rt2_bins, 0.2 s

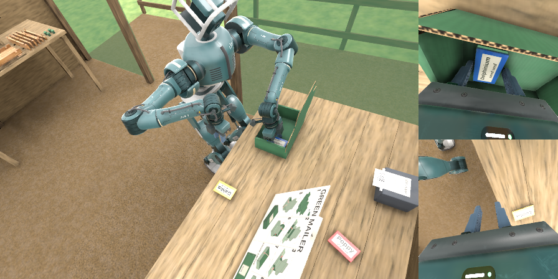R 349 -286 952, 1 1 -100, 100 0 1, 30. L 503 -74 820, 25 7 -97, -22 98 2, 65. Base. Camera 817 -639 1744, -50 32 -80, 70 70 -16

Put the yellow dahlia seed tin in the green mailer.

0 141 116 123 128 128 132 93 128 128 142 128 128 128 105 128 128 128
